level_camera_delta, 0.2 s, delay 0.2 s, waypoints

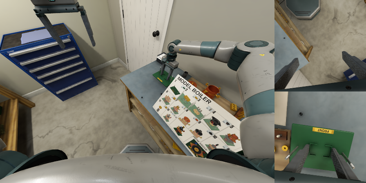R 241 565 581, 0 100 -1, -57 1 82, 64. L -278 215 434, 0 100 0, -99 0 -16, 128. Base. Camera 657, 0 81 59, 100 0 0

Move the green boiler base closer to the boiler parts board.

R526542504501497499490 L499500499500500500500 B500500501
